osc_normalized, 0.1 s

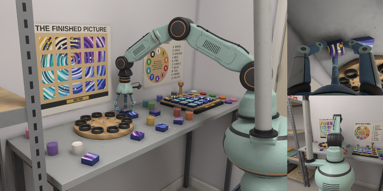R 605 37 875, -1 0 -100, -51 86 0, 49, tips 0 -33 146, 28 16 146, -28 16 146. Base. Camera -167 1119 1297, 50 -83 -25, -85 -52 2

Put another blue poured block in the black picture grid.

[0.000, 0.000, 0.025, 0.000, 0.000, 0.000, 0.52, 0.000, 0.000, 0.000, 0.000, 0.000, 0.000, -0.005, 0.002, 0.007, 0.000, 0.000, 0.000]
